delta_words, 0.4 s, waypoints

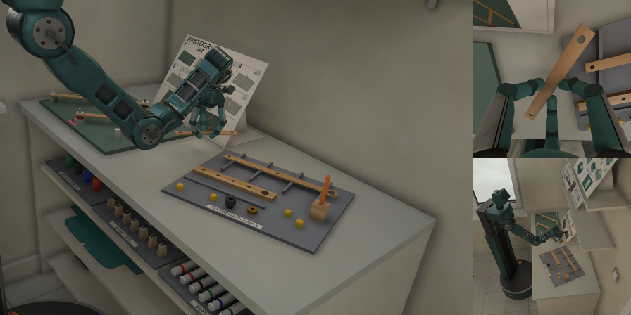R -32 535 1274, 1 100 0, 27 0 -96, 27, tips 0 -24 153, 18 10 152, -18 10 152. Base. Camera 1393, 5 43 90, 99 -12 0

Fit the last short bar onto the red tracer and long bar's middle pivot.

R left 116 away 93 ccw 19 close 15t500506497i496497498m504498498 B500500500
